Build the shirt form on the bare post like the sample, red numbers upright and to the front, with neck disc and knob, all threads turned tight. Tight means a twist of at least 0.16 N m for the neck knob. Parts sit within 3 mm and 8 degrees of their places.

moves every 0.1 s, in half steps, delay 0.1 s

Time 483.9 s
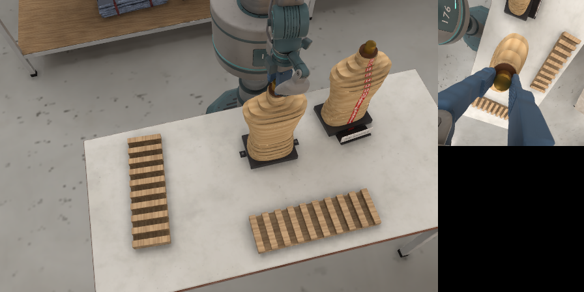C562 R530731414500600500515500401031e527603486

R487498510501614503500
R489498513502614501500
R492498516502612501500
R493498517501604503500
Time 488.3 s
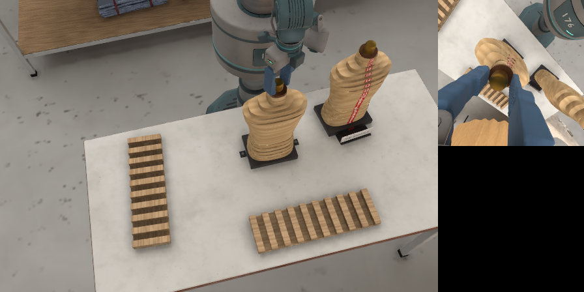C562 R533731423500600500564501577042e527601492

R482498508500386500500
R481500505500386500500
R480498501500386500500
R480498496500388500500
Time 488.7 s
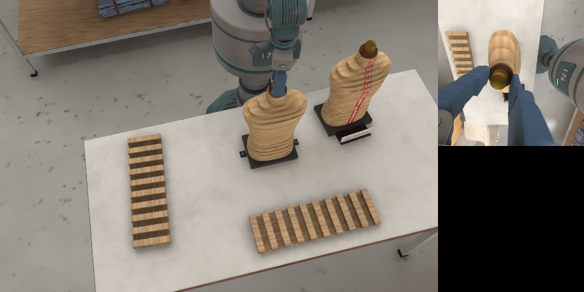C562 R529731424500600500487500599042e526601493

R483498493500388500500
R487498490502390501500
R489498489500398500500
R494498489500412500500
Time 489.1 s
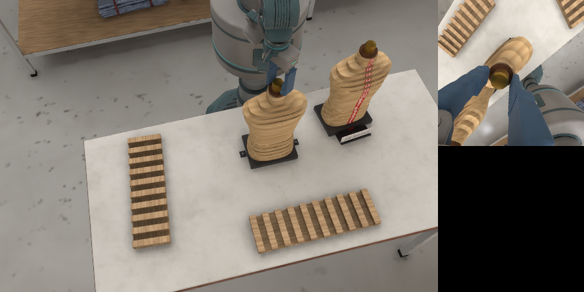C562 R525731422500600501420499560042e525602491

R499496491500432500500
R502496494500454500500
R503498499
hold
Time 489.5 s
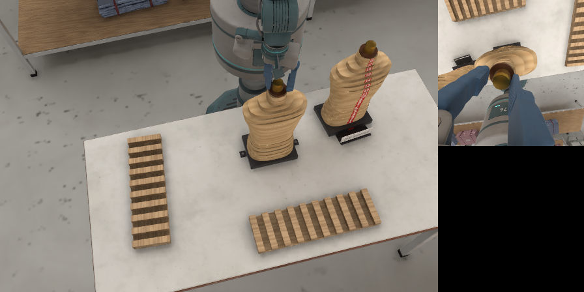C562 R525731420500600501402500521042e525602490

hold
R502498501500500500500
hold
R501498503500500500460
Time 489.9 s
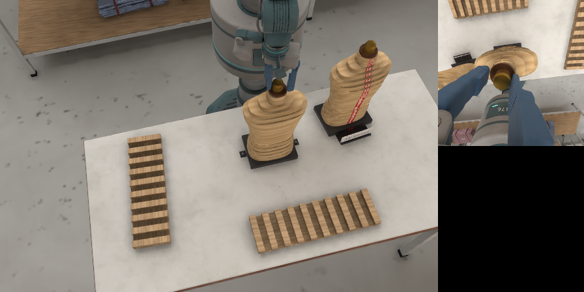C562 R525731419500600501402500520042e525602489

R501498503500500500460
R504498501497500501460
R504498501497500501463
R501498503500506500500
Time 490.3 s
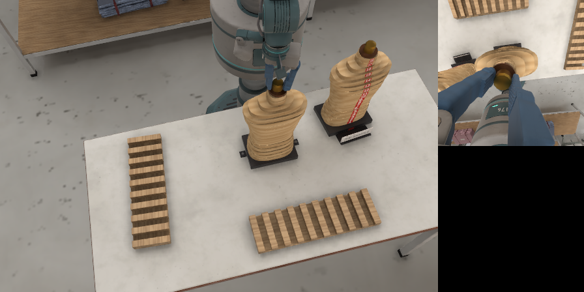C562 R525731419499600500402499520030e526602490

R502498505500524500500
R503498508500546500500
R505498510500568500500
R506498511500586500500
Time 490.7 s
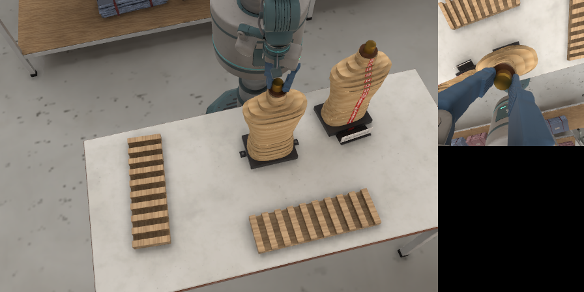C562 R526731421499600500412500548030e526602490

R508498512500600500500
R511498511500610500500
R513498510500614500500
R512498507500614500500
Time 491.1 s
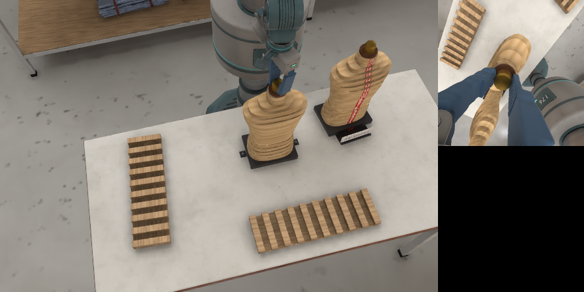C562 R528731422499600500470500595030e526601492

R513498505500612500500
R512498502500612500500
R513498501500614500500
R511498500498614499500
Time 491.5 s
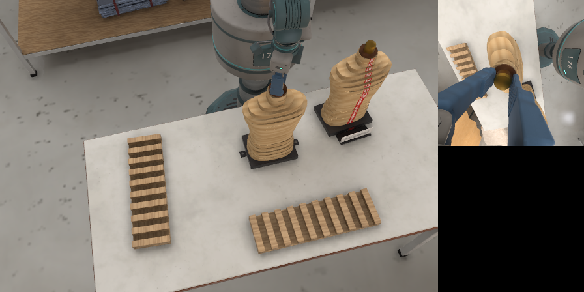C562 R531731421499600500549500587030e527602491

R510498497498614499500
R506498496500614500500
R504498495500614500500
R501498496500602500500
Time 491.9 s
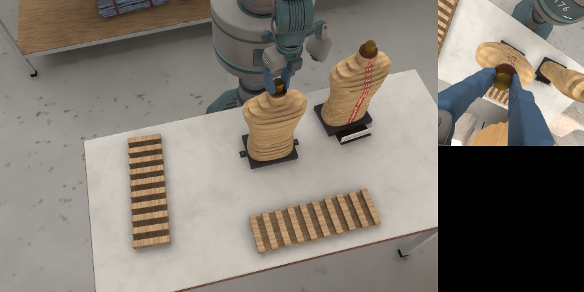C562 R533731419500600500597500525030e528602489

R500498500500576500500
R501498503499552502500
R500498504499540502500
R500498504500538500500
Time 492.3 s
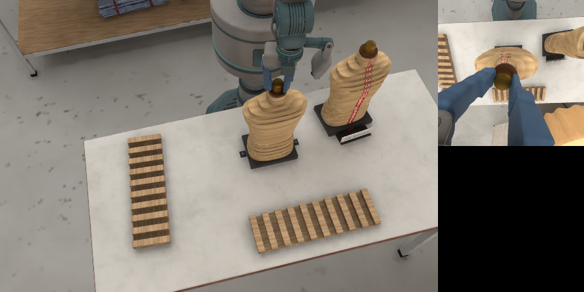C562 R533731417500600499598500482030e528603488

R500498504502538501500
R500498504502538501500
R500498504500538500500
R500498506500538500500
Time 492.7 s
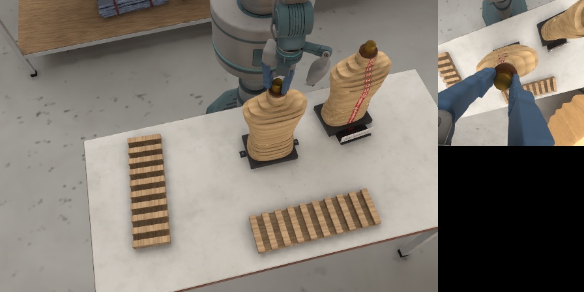C562 R532731416500600500590500456030e528603488

R500498506502540501500
R500498506502540501500
R500498506500538500500
R500498506502538501500
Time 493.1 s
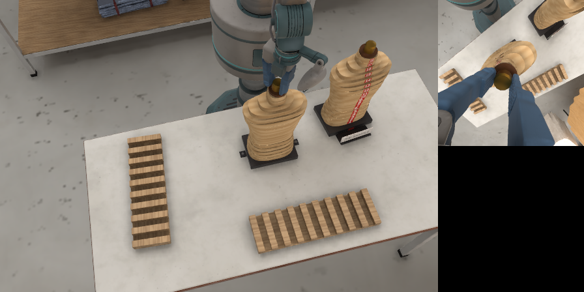C562 R532731415500600499575500434030e528603487

R500498506502538501500
R500498506500538500500
R500498506502538501500
R500498506502538501500
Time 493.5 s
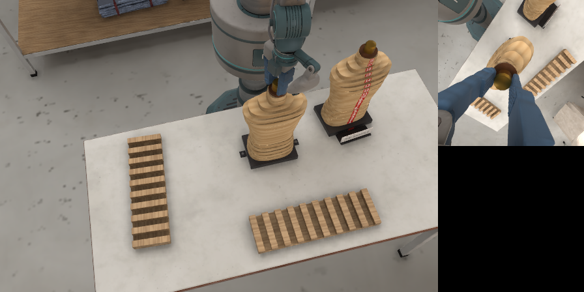C562 R531731415499600500554500416030e527603486

R500498506500538500500
R500498506500550500500
R496498505500578500500
R492498505500602500500
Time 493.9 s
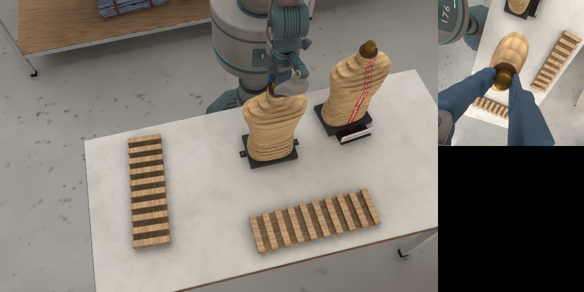C562 R529731414500600500519500402030e527603486

R491498507500612500500
R492498510500614500500
R493498512500614500500
R494498515500610500500
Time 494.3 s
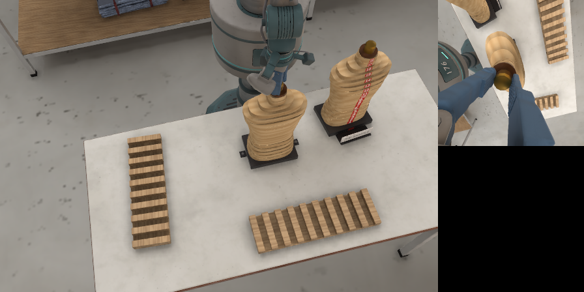C562 R527731415500600500442500419030e526603487

R497498514499602502500
R499498514501588503500
R500498511502568501500
R501498509502546501500
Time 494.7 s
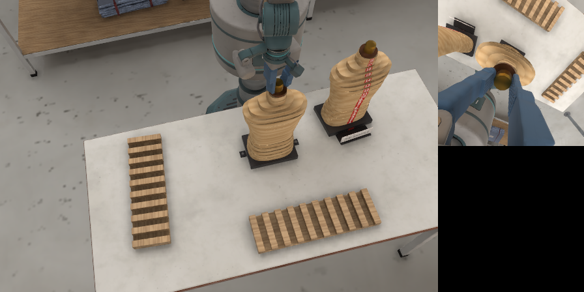C562 R525731417500600500405500469030e526603488

R502498505500524500500
hold
hold
R504498501499498502512
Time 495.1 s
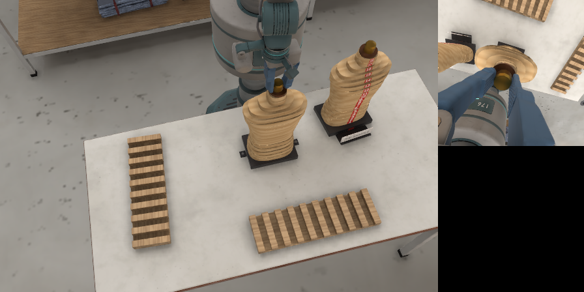C562 R525731418500600500402500479030e525603488

hold
R503498503
R503498503500500500500
hold
R501498503
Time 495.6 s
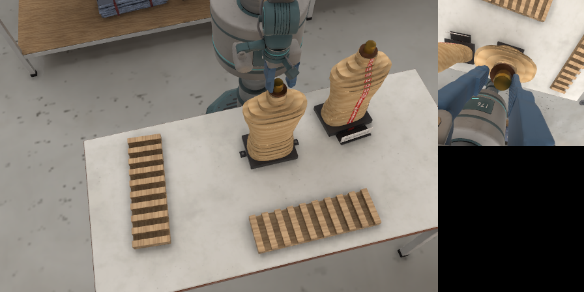C562 R525731418499600500402499479042e526603488

R499498502500498500500
R496498499500484500500
R497498497500466500500
R500498494501442498500
R506498490501422498500
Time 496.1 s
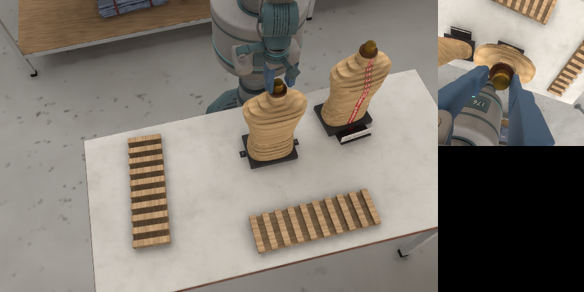C562 R525731417499600500407500464042e525603487

R511496487500404500500
R514498491500394500500
R517498494500388500500
R517498496499388497500
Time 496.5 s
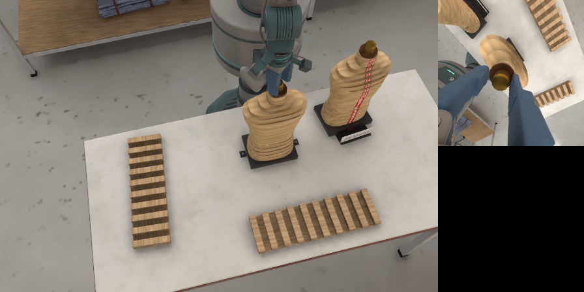C562 R527731414499600501452500412042e526604485

R520496499499388497500
R520498504501388498500
R520498508500386500500
R517498511500386500500
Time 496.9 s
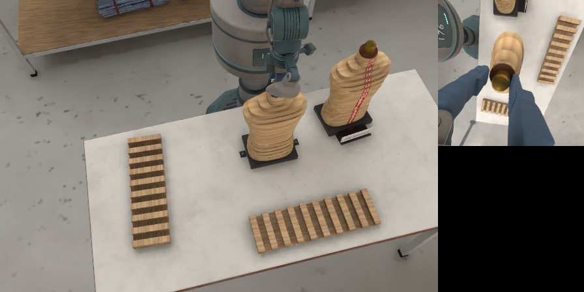C562 R531731414499600501531501405042e528604485

R516496515501388498500
R512498518501388498500
R507498520501386498500
R505498521501386498500
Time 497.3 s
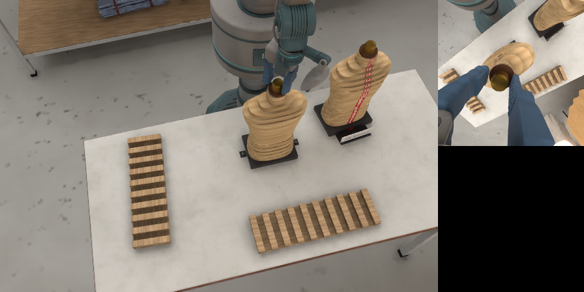C562 R534731417499600500590501457042e528603487

R503498520501388498500
R498498521501388498500
R494498521501388498500
R490498520500386500500
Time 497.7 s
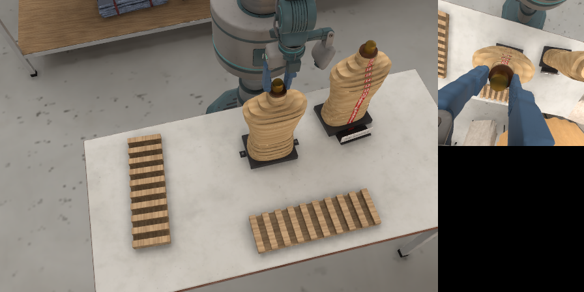C562 R534731420500600500593500537042e528602490

R486498518500386500500
R484496513500388500500
R481496510502388501500
R480498507502386501500
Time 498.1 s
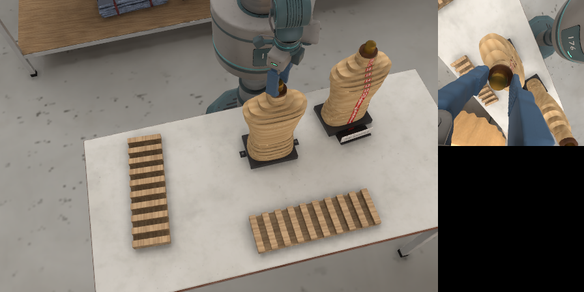C562 R531731423500600500538500593042e527601493

R481500504501386498500
R481498499501388498500
R483498495500388500500
R484498492499388502500
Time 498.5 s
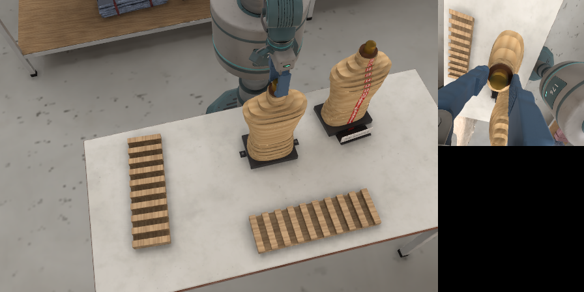C562 R527731423500600500458500591042e526601492

R487498489500394500500
R490498487500404500500
R495498490500422500500
R503498493500442500500
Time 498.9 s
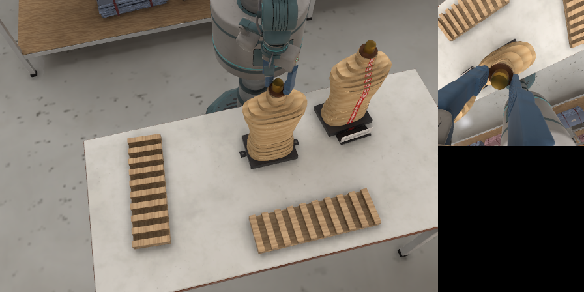C562 R525731421500600500408500540042e525602490

R505496498500468500500
R502498501498488499500
hold
R499498502
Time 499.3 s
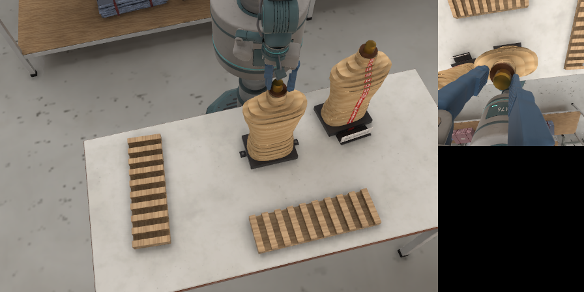C562 R525731420500600500402500520042e525602490

R502498501500500500460
R504498501500500500460
R504498501500500500461
hold
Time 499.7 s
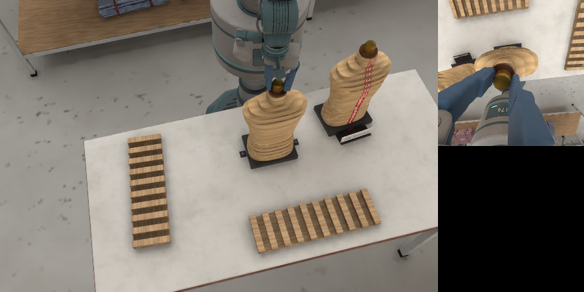C562 R525731419500600500402500520031e525602489

R501496503500502500500
R502496505500516500500
R503496508500534500500
R505496510499556502500
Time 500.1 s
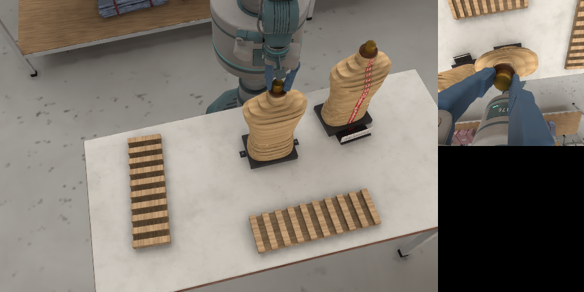C562 R526731420500600500404500527030e526602490

R506496511499576502500
R508496514499594502500
R510498513500606500500
R511498511500612500500
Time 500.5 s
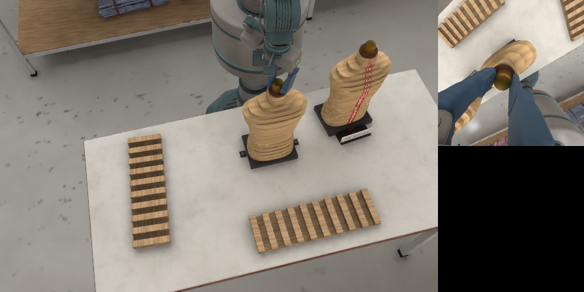C562 R527731421499600499435500576030e526602491

R513498510500614500500
R512498507500612500500
R513498505500612500500
R512498502501614498500
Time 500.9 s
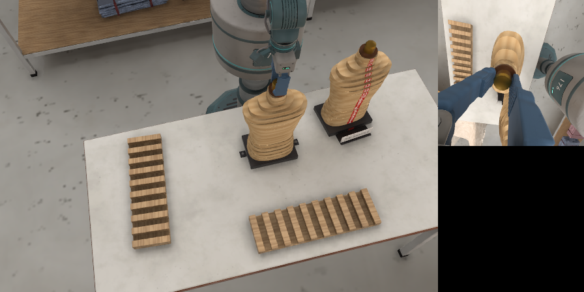C562 R530731422499600500510501600030e527602492

R511498500500614500500
R510498497500614500500
R508498497500612500500
R505498498500590500500
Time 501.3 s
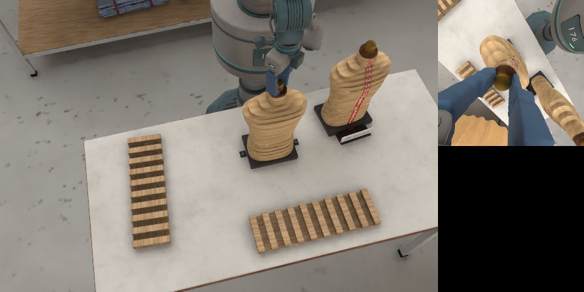C562 R532731420499600500579501561030e528602490

R504498501500560500500
R503498503501542498500
R502498501501538498500
R502498501501538498500
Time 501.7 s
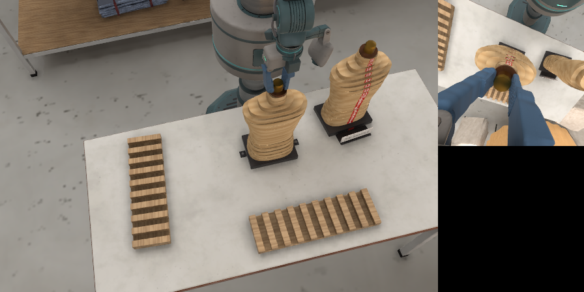C562 R533731419499600500598501522030e528602489

R502498501501540498500
R501498498500562500500
R500498494500590500500
R497498492500608500500
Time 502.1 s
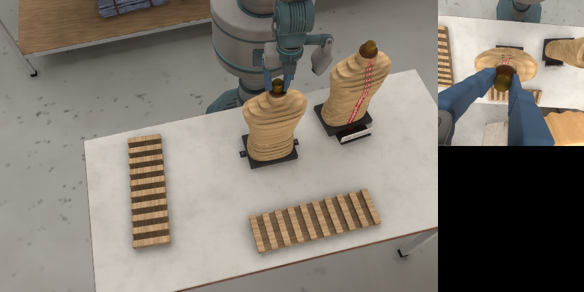C562 R533731418499600500599501484029e528603488

R494498493500614500500
R491498495500614500500
R489498496500614500500
R487498499499614502500
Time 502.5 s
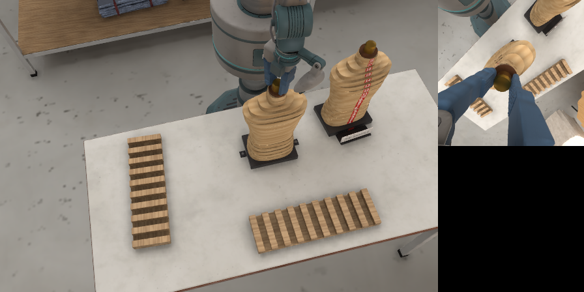C562 R531731415500600501556501417029e527603486

R486498503499614502500
R485498505499614502500
R486498509499612502500
R487498512499612502500
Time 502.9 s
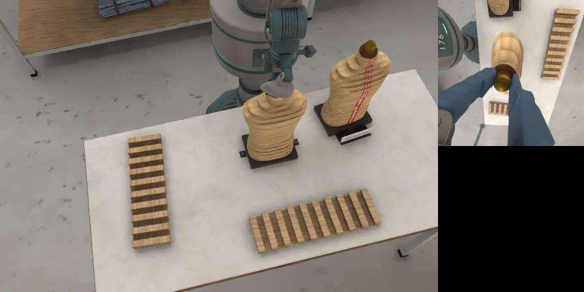C562 R529731414500600501478501402029e526603486

R488498515499612502500
R489498517499606502500
R493498519501596503500
R495498517501576503500
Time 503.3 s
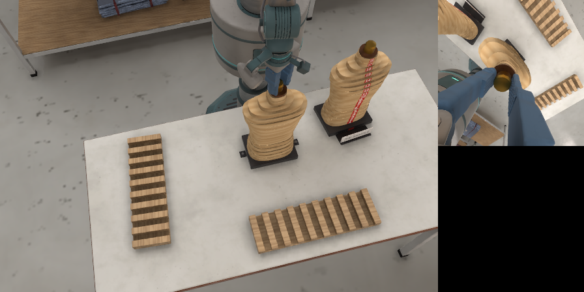C562 R526731416501600500416501446029e526603487

R499498514501556503500
R499498513501532503500
hold
R501498509501502503500
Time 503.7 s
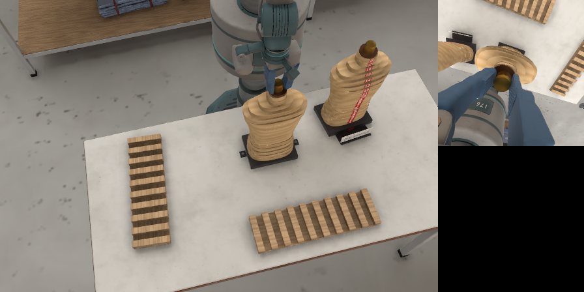C562 R525731417501600500402501479029e525603488

hold
hold
R501498503500500500500
hold
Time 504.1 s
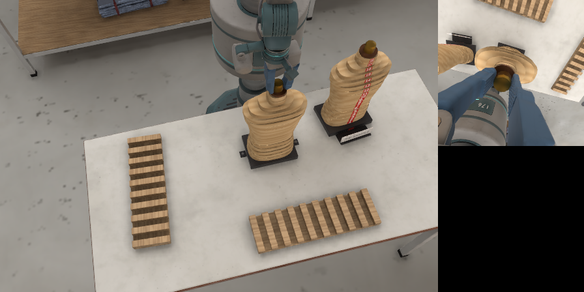C562 R525731417501600500402501480029e525603488

hold
hold
R501498503500498500512
R500498504
R500498506501498503500
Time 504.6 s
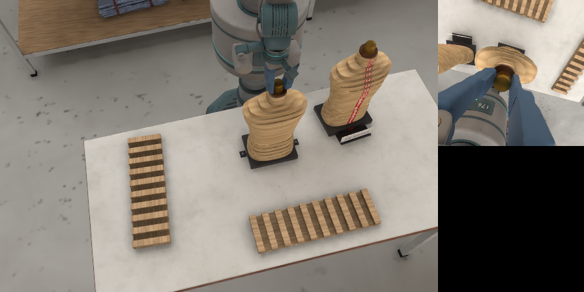C562 R525731417501600500402501479034e525603488

hold
hold
hold
R499496502
R496496500500488500500
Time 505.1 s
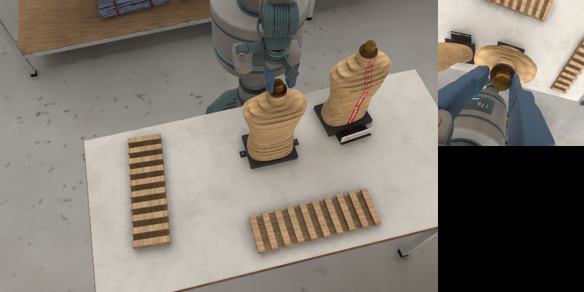C562 R525731418500600501402500479042e525603488

R495498496500470500500
R501498492500446500500
R506498490498424499500
R511498489498404499500
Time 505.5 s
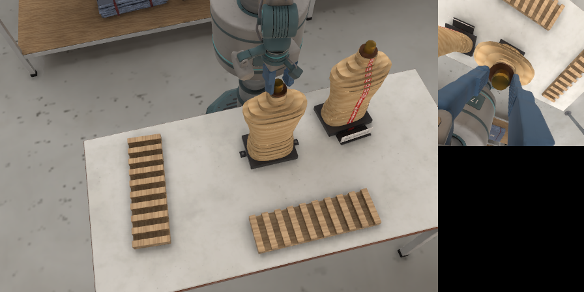C562 R525731416500600500416500446042e525603486

R513498490500392500500
R516498491500386500500
R519498495501384498500
R522498500501382498500
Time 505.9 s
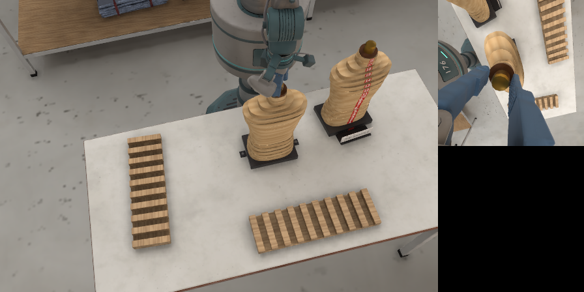C562 R528731414499600501480500402042e527604484

R520498504499382497500
R519498507499382497500
R516496513500384500500
R516496515500384500500
